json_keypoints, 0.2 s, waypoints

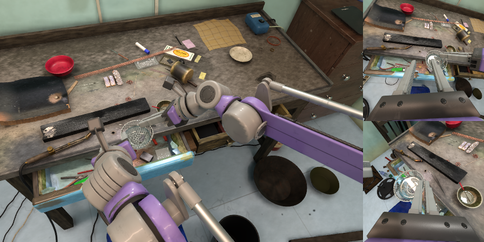R 649 -389 102, 71 20 -67, 3 -97 -26, 5. L 664 -268 164, 45 -59 -67, -60 -75 26, 40. Camera 426 -12 720, 17 -57 -81, -91 -40 9
{"right": {"points": [563.8, -412.8, 182.4, 649.1, -377.0, 105.1, 649.8, -400.9, 98.7]}, "left": {"points": [610.1, -197.1, 245.2, 645.5, -290.7, 172.4, 681.6, -245.5, 156.6]}}

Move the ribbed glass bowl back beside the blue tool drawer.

{"right": {"points": [566.5, -435.6, 183.0, 653.6, -406.7, 105.0, 653.0, -426.1, 99.8]}, "left": {"points": [601.7, -161.6, 262.0, 637.0, -255.2, 189.3, 673.2, -210.1, 173.5]}}
